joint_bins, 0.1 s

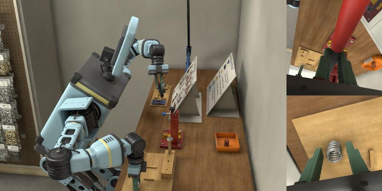R joints 130 92 -97 133 -91 90 -139, 353 -408 33, 0 -1 -100, 0 100 -1, 42. L joints -2 106 63 132 127 -71 -18, 371 226 216, 12 -48 -87, 97 26 -1, 14. Torso joints 312. Base. Camera 617 -1642 1041, -16 89 -42, 99 17 -3

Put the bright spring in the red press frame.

128 128 128 128 128 128 128 4 128 128 128 128 128 128 128 0 128 128 128 128
